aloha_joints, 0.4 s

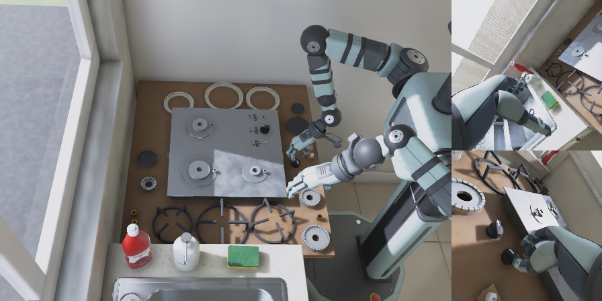R joints 101 18 5 132 -27 59 -57, 343 -156 55, 0 1 -100, 95 31 0, 28, tips 13 19 104, 20 59 106, 5 60 105, -8 34 55. L joints 156 47 61 126 73 -12 -15, 434 209 437, 0 0 -100, -100 0 0, 81, tips 13 10 103, 18 -89 104, 3 -89 105, -11 -90 102. Torso joints 825. Base. Camera 730 793 1429, -7 -58 -81, -100 3 6
[2.725, 0.825, 1.066, 2.198, 1.278, -0.203, -0.254, 1.00, 0.013, 0.010, 0.103, 0.018, -0.089, 0.104, 0.003, -0.089, 0.105, -0.011, -0.090, 0.102, 1.769, 0.317, 0.084, 2.309, -0.466, 1.027, -0.990, 0.34, 0.013, 0.019, 0.104, 0.020, 0.059, 0.106, 0.005, 0.060, 0.105, -0.008, 0.034, 0.055, 0.825, 0.000, 0.000, 0.000]

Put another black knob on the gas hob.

[2.725, 0.824, 1.066, 2.197, 1.278, -0.203, -0.254, 1.00, 0.013, 0.010, 0.103, 0.018, -0.089, 0.104, 0.003, -0.089, 0.105, -0.011, -0.090, 0.102, 1.709, 0.317, 0.077, 2.260, -0.533, 1.025, -1.042, 0.35, 0.013, 0.019, 0.104, 0.020, 0.059, 0.105, 0.005, 0.059, 0.105, -0.008, 0.034, 0.055, 0.825, 0.000, 0.000, 0.000]
